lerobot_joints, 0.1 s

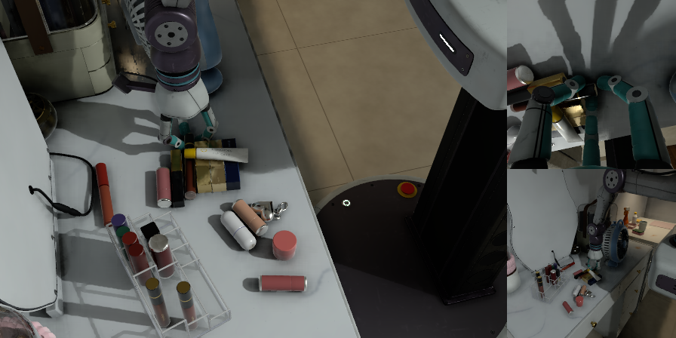R joints 8 74 89 16 138, 446 -51 13, 0 0 -100, -82 -57 0, 18, tips 0 -15 123, 13 7 123, -15 8 123. Torso joints 696. Camera 487 549 723, -14 -58 -80, -97 24 -1
{"j1.pos": 7.6, "j2.pos": 74.2, "j3.pos": 89.3, "j4.pos": 16.4, "j5.pos": 137.6, "grip.pos": 15, "thumb_x.pos": 0.0, "thumb_y.pos": -15.3, "thumb_z.pos": 123.5, "index_x.pos": 12.7, "index_y.pos": 7.3, "index_z.pos": 122.8, "middle_x.pos": -14.6, "middle_y.pos": 8.4, "middle_z.pos": 123.5, "t1.pos": 696.5}

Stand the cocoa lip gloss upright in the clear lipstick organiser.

{"j1.pos": 7.5, "j2.pos": 74.8, "j3.pos": 86.5, "j4.pos": 18.5, "j5.pos": 137.3, "grip.pos": 13, "thumb_x.pos": 0.0, "thumb_y.pos": -13.9, "thumb_z.pos": 123.4, "index_x.pos": 12.6, "index_y.pos": 7.6, "index_z.pos": 123.1, "middle_x.pos": -12.3, "middle_y.pos": 7.4, "middle_z.pos": 122.9, "t1.pos": 696.4}
